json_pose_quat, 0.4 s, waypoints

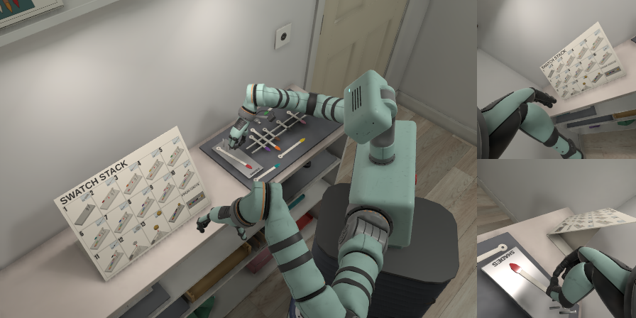R 531 -136 88, 0 0 -100, 50 86 0, 0, tips 15 33 91, 16 46 92, 5 36 62. L 420 356 329, 0 0 -100, -100 0 0, 81, tips 13 10 103, 18 -89 104, 3 -90 105. Base. Camera 235 859 1184, 19 -64 -75, -96 -29 0
{"right": {"position": [0.531, -0.136, 0.088], "rotation": [0.001, 0.260, 0.966, -0.001], "gripper": 0.000, "thumb": [0.015, 0.033, 0.091], "index": [0.016, 0.046, 0.092], "middle": [0.005, 0.036, 0.062]}, "left": {"position": [0.420, 0.356, 0.329], "rotation": [0.001, 0.707, -0.707, 0.000], "gripper": 0.081, "thumb": [0.013, 0.010, 0.103], "index": [0.018, -0.089, 0.104], "middle": [0.003, -0.090, 0.105]}, "base": [0.000, 0.000, 0.000]}

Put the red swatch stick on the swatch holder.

{"right": {"position": [0.538, -0.134, 0.069], "rotation": [0.021, 0.208, 0.978, -0.005], "gripper": 0.002, "thumb": [0.015, 0.027, 0.091], "index": [0.015, 0.052, 0.092], "middle": [0.005, 0.036, 0.063]}, "left": {"rotation": [0.001, 0.707, -0.707, -0.001]}}
